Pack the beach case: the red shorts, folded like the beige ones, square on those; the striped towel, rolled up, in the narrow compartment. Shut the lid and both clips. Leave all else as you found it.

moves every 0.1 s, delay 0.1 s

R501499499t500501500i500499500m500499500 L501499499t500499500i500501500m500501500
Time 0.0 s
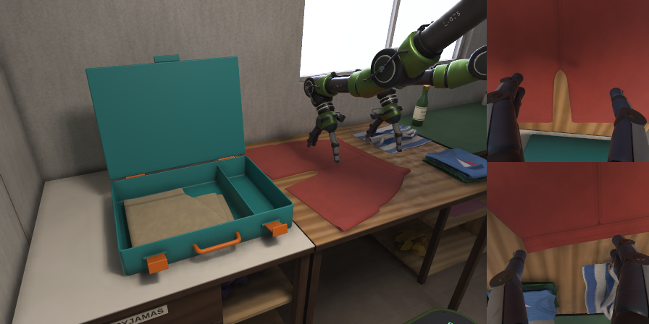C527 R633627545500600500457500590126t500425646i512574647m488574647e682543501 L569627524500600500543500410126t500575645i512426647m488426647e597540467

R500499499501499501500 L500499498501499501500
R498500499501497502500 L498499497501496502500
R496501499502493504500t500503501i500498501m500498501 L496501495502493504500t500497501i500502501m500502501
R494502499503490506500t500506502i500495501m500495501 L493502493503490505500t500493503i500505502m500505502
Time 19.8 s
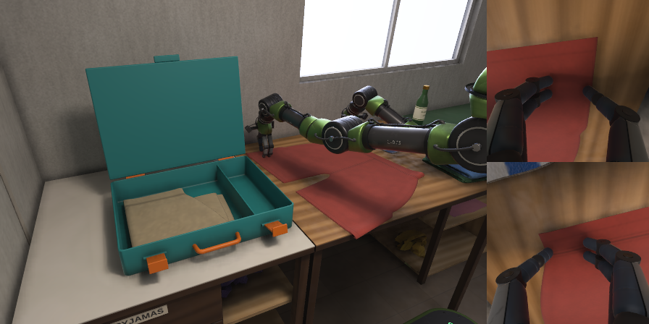C527 R612647589501600498537498407046t500468645i512531647m488531647e673618512 L517648567501600498470502595045t500532645i512469646m488469647e573593480

Rt500499500
Li500499500
Rt500499500m500499500
R501502498t500506499i500496499m500495499 L502500497t500494499i500505499m500505499
R502502497t500512497i500491498m500490498 Lt500487497i500510498m500511498
Rt500520494i500484496m500484496 L503500496t500479493i500517496m500517496
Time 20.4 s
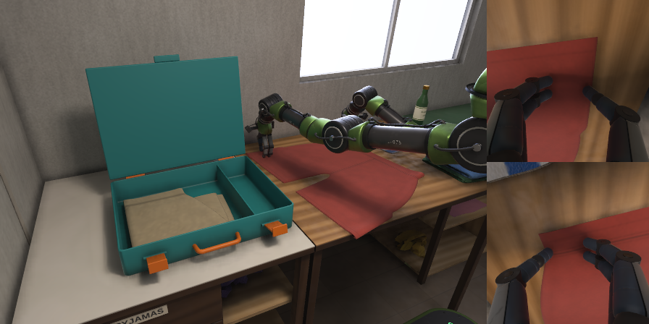C527 R612647589501600498537498407044t500469645i512531646m488530647e673618512 L517648567501600498470502595044t500531645i512470646m488469646e572592480

R502501497t500522492i500481495m500481495 L503500496t500478492i500518495m500518495
R502500497t500517494i500483496m500485496 L503499496t500484494i500515496m500515496
R502499497t500509498i500489498m500490498 L503499496t500493499i500508499m500508499
R503499497t500501502i500496501m500496500 L502498495t500501504i500502502m500502502
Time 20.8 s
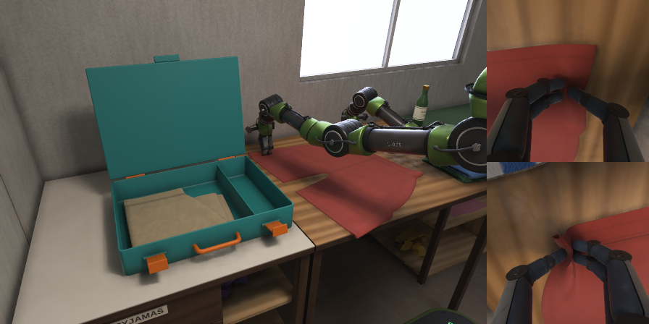C527 R613648588501600498537497407004t500492638i512514642m488513643e673619512 L517648566501600498470502595001t500507637i512489641m488489642e573595479

R503499497t500499503i500499501m500498501 L502498495t500504504i500499502m500498502
R503500497t500498503i500500501m500499501 L502499496t500506504i500497502m500496502
R502500497t500498502i500500501m500500501 L503499496t500508504i500495503m500495503
R502500496 L503499496t500509504i500493503m500494503
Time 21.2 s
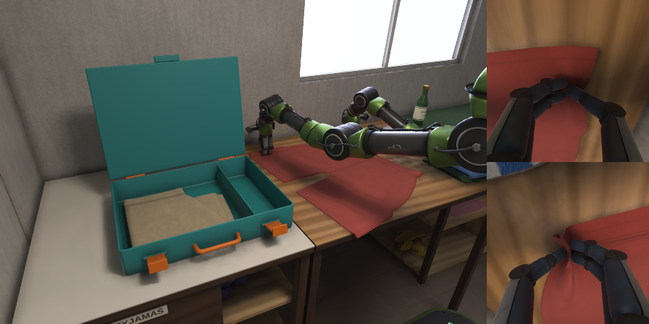C527 R613648587501600498537498407005t500490642i512512644m488512644e674620511 L517648565501600498470502595003t500509641i512490643m488489644e573598478

R502500496t500500501m500499501 L503499496t500506503i500495502
R502500496t500505498i500496499m500496499 L502499496t500498500i500501500m500501500
R502500497t500509496i500493498m500493497 L502500496t500490497i500508498m500507498
R502500497t500516492i500488496m500488495 L502500496t500482492i500514495m500513495
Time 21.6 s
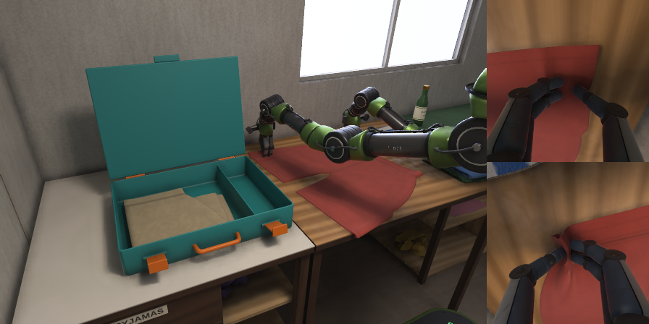C527 R613648586501600498537498407005t500489643i512511644m488511645e674621511 L518648564501600499470502595013t500516645i512485646m488485646e574600478

R503500497t500516492i500488495m500487495 Lt500480490i500516494m500516494
R503500497t500516492i500488495 L503498497i500513495m500513495
R503500497 L503498496
R502500497 L503499496t500489495i500510496m500509496
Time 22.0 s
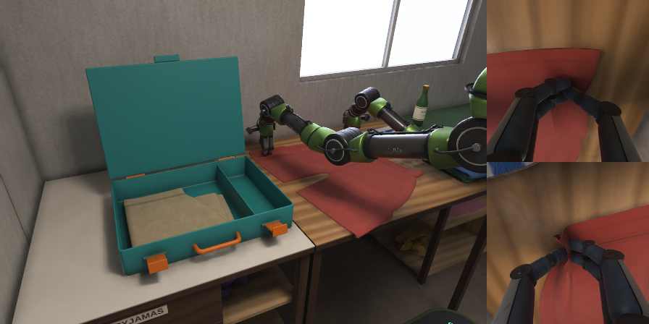C527 R614648586501600498537498407002t500490642i512510644m488509644e674622510 L518648563501600498470502595000t500502639i512496643m488496643e574601477

R502500497i500488495 L502499496m500509496
Li500510496
Rt500517492 Lt500489494i500511495m500510496
Lt500488494
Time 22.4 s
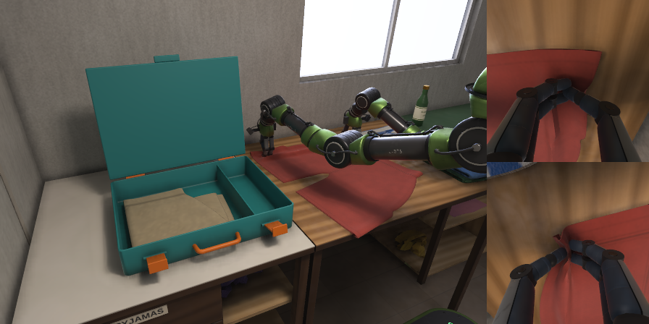C527 R614648585501600498537497407002t500490642i512509644m488509644e675623510 L518648562501600498470502595000t500501640i512496643m488496643e574603476

hold
Ri500487495 Li500511495m500511495
Rm500487494
Lt500487493i500512495
hold
Li500512494
Lt500487493i500512494m500512495
hold
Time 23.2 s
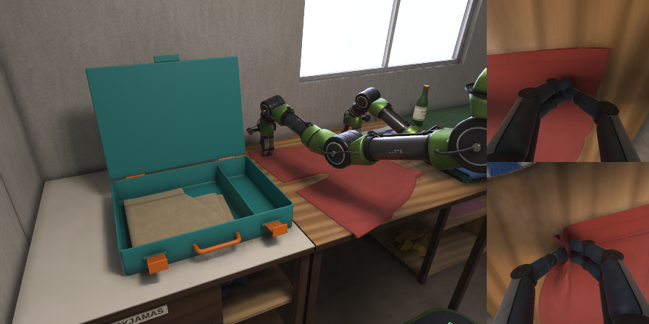C527 R614648585501600498537497407002t500490642i512509644m488509644e675623510 L518648562501600498470502595000t500501641i512497644m488497644e574603476

L502498499t500505505i500500503m500499503
L503498499t500504505m500500503
Lt500502503i500502501m500502501
Lt500497501i500504500m500504500
Lt500494497i500506497m500506497
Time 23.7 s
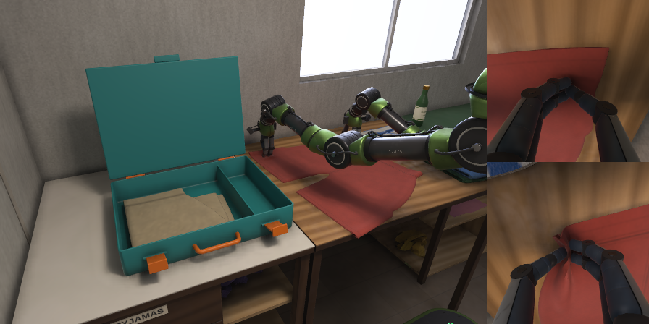C527 R614648585501600498537497407002t500490642i512509644m488509644e675623510 L519647562501600498470502595000t500504645i512497647m488497647e574603476

Lt500485491i500514493m500513493
Lt500477485i500520489m500520489
Lt500479487
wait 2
L501498499
L501493500t500484490i500515492m500514492
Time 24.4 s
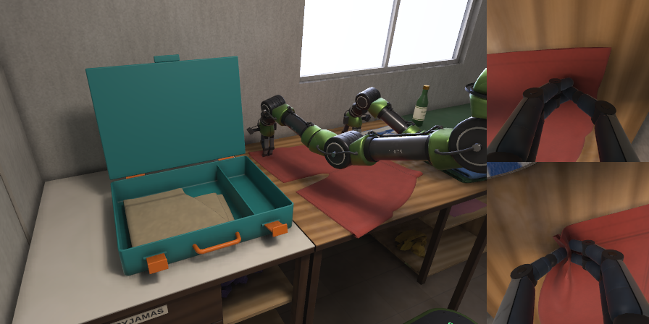C527 R614648585501600498537497407002t500490642i512509644m488509644e675623510 L519648562501600498470502595000t500500643i512499646m488499646e574604476

L501488501t500494496i500506496m500506496
L501489502t500510501i500491500m500491500
L501493501t500507502i500494500m500494500
L501497501t500514502i500487501m500487501
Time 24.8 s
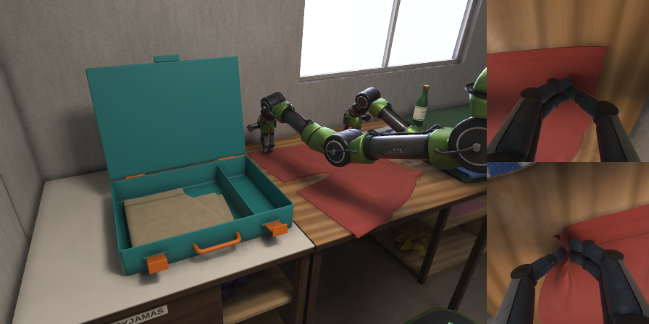C527 R614648585501600498537497407002t500490642i512509644m488509644e675623510 L519645562501600498470502595000t500504643i512496646m488496645e574602477

Lt500507502i500494501m500494501
L501498501499500500500t500510501i500490501m500490501
Lt500504500i500495500m500496500
L501498501t500508500i500492500m500492500
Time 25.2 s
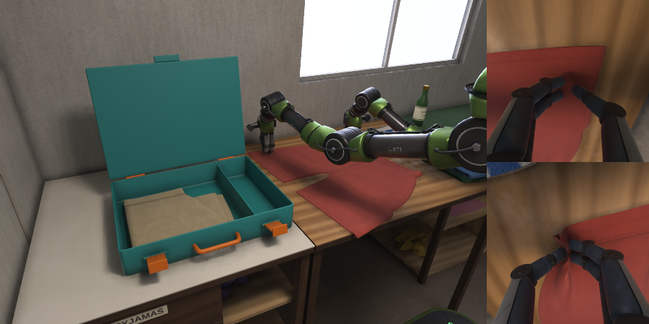C527 R614648585501600498537497407002t500490642i512509644m488509644e675623510 L518645563501600497470503595015t500517646i512484647m488484647e574600478

Lt500503500i500497500m500497500
L501498501t500507500i500493500m500493500
L501499501t500504500i500496500m500496500
L501498501t500506500i500493500m500493500
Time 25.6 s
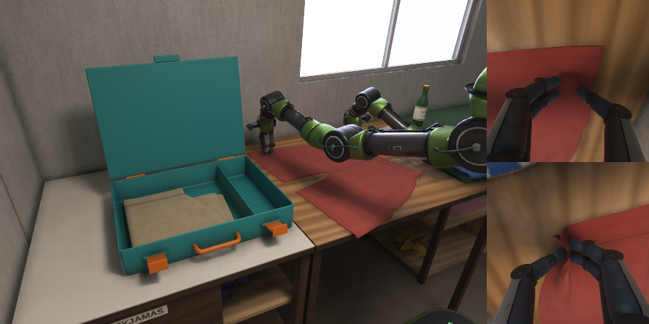C527 R614648585501600498537497407002t500490642i512509644m488509644e675623510 L518644564501600497470503595026t500523645i512479647m488479647e574599478

L500498501t500503500i500496500m500496500
L500498501500500500500t500506500i500494500m500494500
L501498501t500504500i500497500m500496500
L501499501499500500500t500506500i500494500m500494500
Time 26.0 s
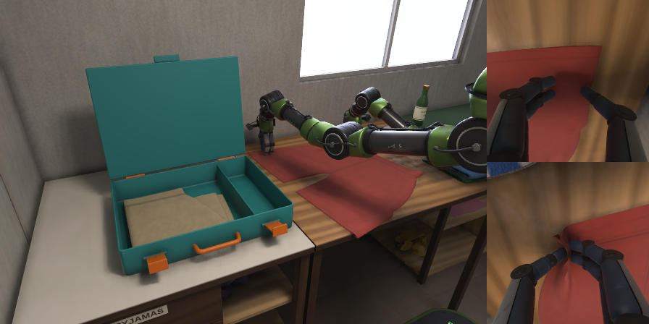C527 R614648585501600498537497407002t500490642i512509644m488509644e675623510 L518644564501600497470503595040t500529646i512472647m488472647e573596479

L501499502t500503500i500496500m500496500
Lt500505500i500494500m500494500
L501498501m500496500
hold
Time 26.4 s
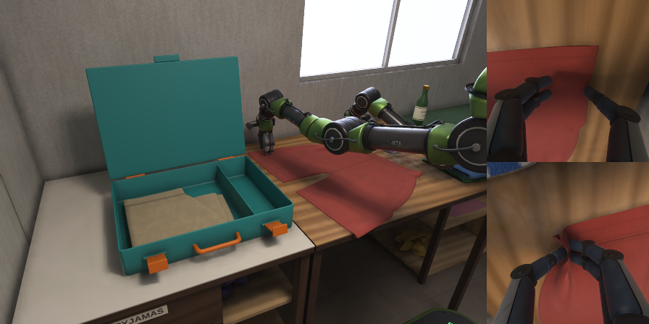C527 R614648585501600498537497407002t500490642i512509644m488509644e675623510 L518644565501600496470504595049t500534646i512467647m488467647e573593480

hold
hold
L502500499
L502503498
L503506497
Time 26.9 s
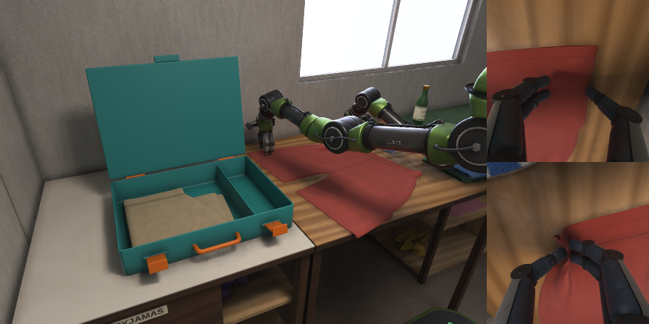C527 R614648585501600498537497407002t500490642i512509644m488509644e675623510 L517645566501600496470504595052t500535646i512466647m488466647e573593480

L503509496
L503508497
L502506497
L502503498
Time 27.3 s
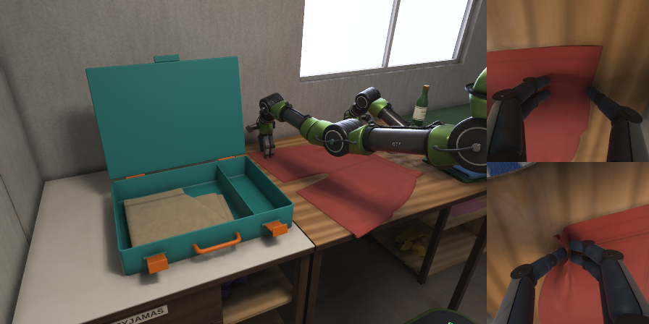C527 R614648585501600498537497407002t500490642i512509644m488509644e675623510 L518648565501600496470504595053t500535646i512466647m488466647e573595480

hold
hold
L502502497t500497500i500503500m500502500
Lt500490498i500508499m500508499
L503502496t500481495i500515497m500514497
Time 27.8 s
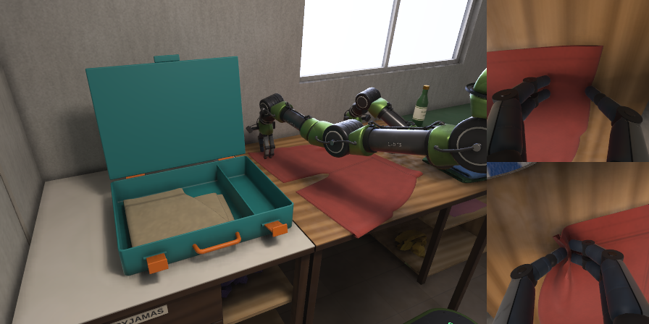C527 R614648585501600498537497407002t500490642i512509644m488509644e675623510 L518648565501600497470503595051t500534645i512467647m488466647e573596479

L503501495t500475492i500520495m500520495
Lt500479493i500518495m500518495
L502500496t500489498i500512498m500512498
Lt500499502i500504501m500504501
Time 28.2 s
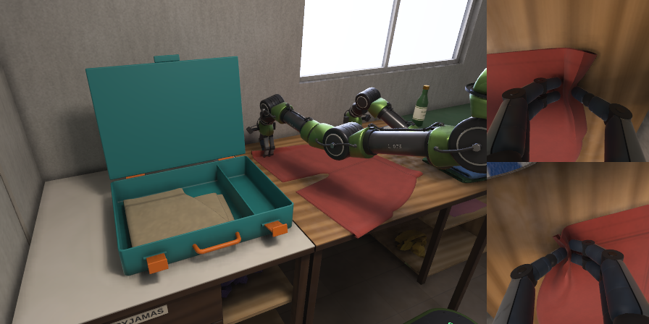C527 R614648585501600498537497407002t500490642i512509644m488509644e674623510 L518648564501600496470504595009t500511639i512485643m488485642e574598479

L502499496t500503504i500501502m500500502
Lt500505504i500498502m500498502
L502500496t500508504i500495502m500495502
L502500496t500509503i500493502m500493502
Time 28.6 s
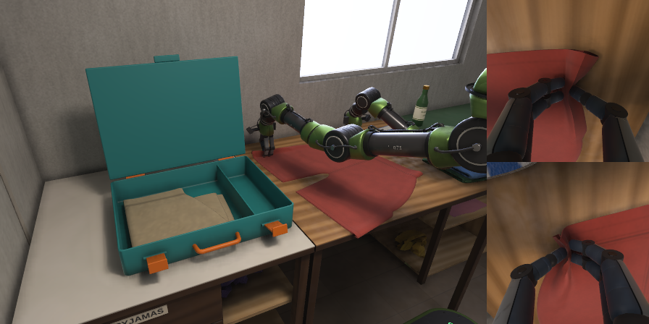C527 R614648585501600498537497407002t500490642i512509644m488509644e675623510 L518648563501600496470504595007t500512642i512487644m488487644e574599478

L502500496t500505502i500496502m500496502
Lm500497501
L502501497t500496500i500503500m500503500
L502501497t500488496i500509497m500509497
